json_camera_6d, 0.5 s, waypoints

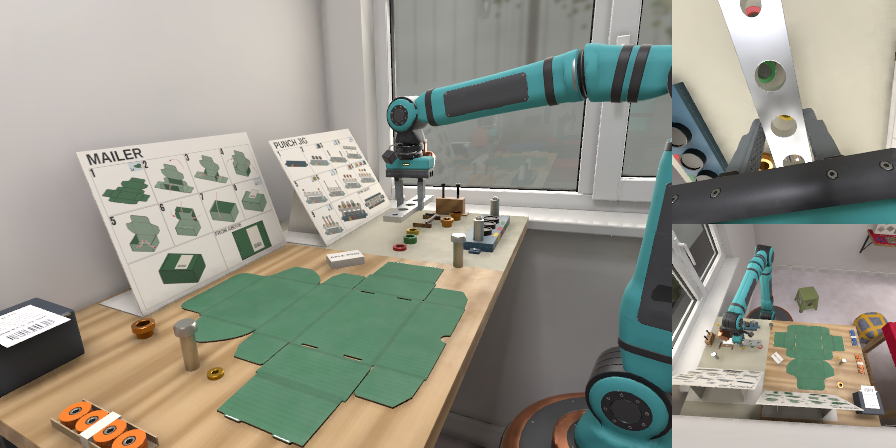R 190 -49 1052, 7 96 27, -86 -8 50, 44. Camera 331, -7 -96 -27
{"arm": {"position": [0.190, -0.049, 1.052], "rotation": [-0.499, 0.264, -0.825, -0.864, -0.078, 0.497], "gripper": 0.044}}

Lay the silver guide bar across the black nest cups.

{"arm": {"position": [0.342, -0.074, 1.017], "rotation": [-0.499, 0.268, -0.824, -0.864, -0.073, 0.499], "gripper": 0.034}}
